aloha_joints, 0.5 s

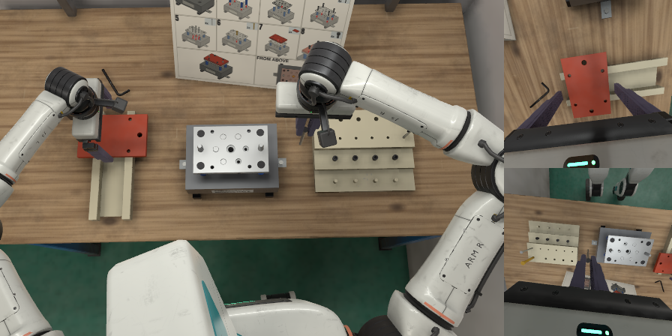R joints 111 41 -98 99 -74 94 -114, 458 -190 262, 0 -1 -100, 15 99 -1, 11. L joints 83 35 -94 68 -92 80 -62, 572 255 64, 0 0 -100, -100 10 0, 128. Torso joints 384. Base. Camera 178 -46 1104, 25 -3 -97, -12 -99 1
[1.448, 0.607, -1.642, 1.182, -1.612, 1.398, -1.084, 1.00, 1.943, 0.713, -1.706, 1.727, -1.285, 1.645, -1.987, 0.09, 0.384, 0.000, 0.000, 0.000]

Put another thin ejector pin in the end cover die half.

[1.450, 0.608, -1.642, 1.185, -1.612, 1.400, -1.083, 1.00, 1.944, 0.417, -1.674, 1.648, -1.230, 1.594, -1.819, 0.07, 0.383, 0.000, 0.000, 0.000]
